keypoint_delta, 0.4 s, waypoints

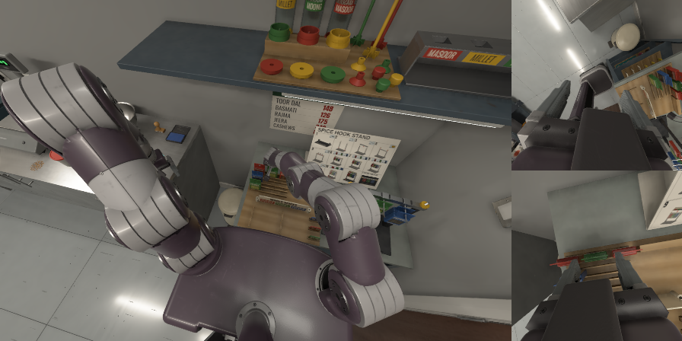R 100 820 553, 12 89 44, 97 -2 -23, 67. L -335 590 333, -1 100 1, 81 0 59, 94. Base. Camera 981, 0 85 53, 100 0 0

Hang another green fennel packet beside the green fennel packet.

R497561502498495507498497506 L500500500500500500500500500 B500500500
